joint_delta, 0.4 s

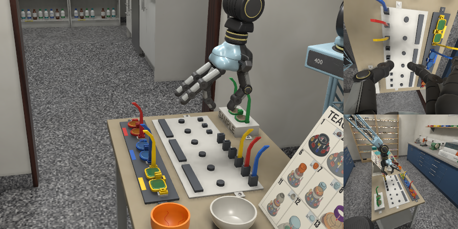R joints -17 26 -14 116 7 32 15, 665 39 180, 12 -4 -99, 95 -28 13, 34, tips 0 -30 176, 30 124 157, 0 28 178, -30 124 157. Torso joints 584. Base. Camera 1350 908 630, -47 -78 -41, -86 50 3

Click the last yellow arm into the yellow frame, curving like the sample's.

R410481492567483452587501t500500500i500500500m500499500r500500500 B500500500
